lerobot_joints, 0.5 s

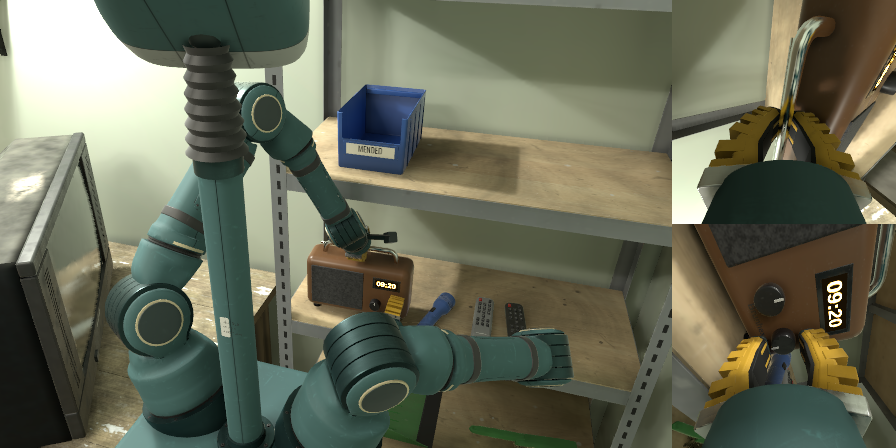R joints 54 90 35 125 -42 -86 28, 532 -131 55, 100 2 0, 0 -9 100, 34. L joints -35 48 -11 115 56 -34 51, 594 -28 182, 75 1 -67, -67 -1 -75, 7. Torso joints 231. Camera -513 -302 875, 84 26 -49, 30 -95 1
{"right_j1.pos": 53.8, "right_j2.pos": 89.6, "right_j3.pos": 35.2, "right_j4.pos": 124.7, "right_j5.pos": -41.7, "right_j6.pos": -86.3, "right_j7.pos": 28.0, "right_grip.pos": 39, "left_j1.pos": -35.1, "left_j2.pos": 47.7, "left_j3.pos": -10.8, "left_j4.pos": 114.9, "left_j5.pos": 56.1, "left_j6.pos": -33.9, "left_j7.pos": 51.0, "left_grip.pos": 8, "t1.pos": 231.3}

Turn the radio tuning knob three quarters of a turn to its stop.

{"right_j1.pos": 40.7, "right_j2.pos": 81.5, "right_j3.pos": 25.5, "right_j4.pos": 125.3, "right_j5.pos": -33.4, "right_j6.pos": -96.3, "right_j7.pos": -12.3, "right_grip.pos": 37, "left_j1.pos": -35.1, "left_j2.pos": 47.7, "left_j3.pos": -10.6, "left_j4.pos": 114.9, "left_j5.pos": 55.7, "left_j6.pos": -33.9, "left_j7.pos": 51.2, "left_grip.pos": 2, "t1.pos": 231.6}
